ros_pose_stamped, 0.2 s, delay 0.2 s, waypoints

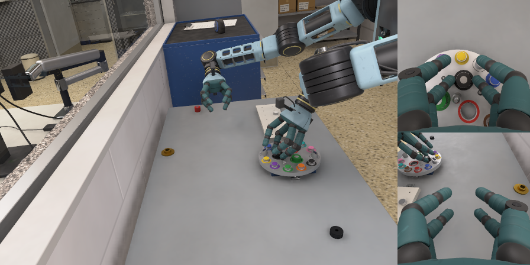R 547 -258 101, -6 90 -43, 100 6 0, 32, tips 19 -24 131, 19 24 131, -19 24 131, -19 -24 131. L 395 -8 55, 60 22 -76, 35 -94 0, 35, tips 18 25 131, 19 -26 131, -19 -22 134, -19 22 134. Base. Camera 540 767 531, 7 -88 -46, -99 -2 -11
right_pose: {position: {x: 0.5466, y: -0.2576, z: 0.1013}, orientation: {x: -0.580, y: -0.616, z: -0.365, w: 0.390}}
right_gripper: {position: 0.0321}
right_thumb: {thumb_x: 0.0186, thumb_y: -0.0241, thumb_z: 0.1310}
right_index: {index_x: 0.0186, index_y: 0.0242, index_z: 0.1311}
right_middle: {middle_x: -0.0186, middle_y: 0.0242, middle_z: 0.1313}
right_ring: {ring_x: -0.0186, ring_y: -0.0243, ring_z: 0.1310}
left_pose: {position: {x: 0.3945, y: -0.0081, z: 0.0546}, orientation: {x: -0.925, y: -0.165, z: -0.338, w: 0.061}}
left_gripper: {position: 0.0346}
left_thumb: {thumb_x: 0.0185, thumb_y: 0.0253, thumb_z: 0.1310}
left_index: {index_x: 0.0186, index_y: -0.0256, index_z: 0.1311}
left_middle: {middle_x: -0.0186, middle_y: -0.0216, middle_z: 0.1336}
left_ring: {ring_x: -0.0186, ring_y: 0.0217, ring_z: 0.1337}
base: {forward: 0.0000, left: 0.0000, turn_left: 0.000}

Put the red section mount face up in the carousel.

right_pose: {position: {x: 0.5726, y: -0.3125, z: 0.0939}, orientation: {x: -0.685, y: -0.520, z: -0.406, w: 0.308}}
right_thumb: {thumb_x: 0.0186, thumb_y: -0.0238, thumb_z: 0.1311}
right_index: {index_x: 0.0186, index_y: 0.0240, index_z: 0.1312}
right_middle: {middle_x: -0.0186, middle_y: 0.0247, middle_z: 0.1312}
right_ring: {ring_x: -0.0186, ring_y: -0.0250, ring_z: 0.1315}
left_pose: {position: {x: 0.3885, y: 0.0254, z: 0.0880}, orientation: {x: -0.925, y: -0.168, z: -0.335, w: 0.062}}
left_gripper: {position: 0.0328}
left_thumb: {thumb_x: 0.0185, thumb_y: 0.0237, thumb_z: 0.1311}
left_index: {index_x: 0.0186, index_y: -0.0251, index_z: 0.1311}
left_middle: {middle_x: -0.0186, middle_y: -0.0263, middle_z: 0.1315}
left_ring: {ring_x: -0.0186, ring_y: 0.0265, ring_z: 0.1316}
base: {forward: -0.0001, left: -0.0001, turn_left: 0.000}
